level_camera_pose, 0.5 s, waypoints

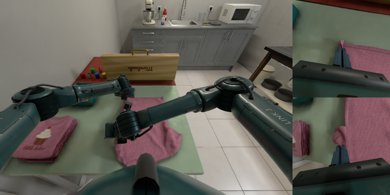R -125 444 248, -38 86 35, 92 31 23, 3. L -131 495 540, -12 84 54, 99 13 0, 2. Base. Head 0 43. Camera 1347, 0 68 73, 100 0 0
R469611312462586535592531523003 L467624385488584554599513500002 B500500500 E500500

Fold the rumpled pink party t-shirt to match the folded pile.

R484613312457584533590544505004 L474624385483581556598520501004
